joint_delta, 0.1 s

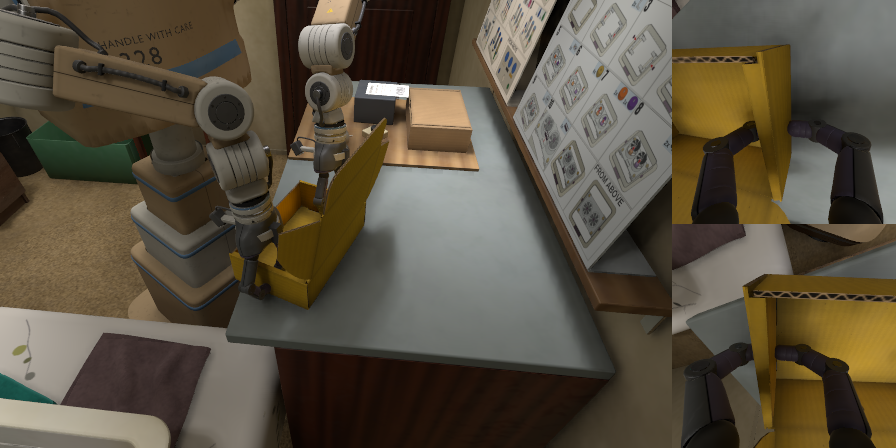R joints 99 7 -118 70 -62 9 54, 497 -147 12, 13 3 -99, -20 98 0, 4, tips 0 -24 130, 0 -3 127. L joints 100 5 -117 83 -52 2 93, 458 54 16, 18 -19 -97, -20 95 -23, 6, tips 0 12 127, 0 -11 129. Torso joints 449. Base. Camera 844 -422 535, -46 58 -67, 78 62 1

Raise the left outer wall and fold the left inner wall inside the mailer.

R498497501499501500502496t500516493i500479478 L493534511535528474502495t500488492i500513492 B500500500
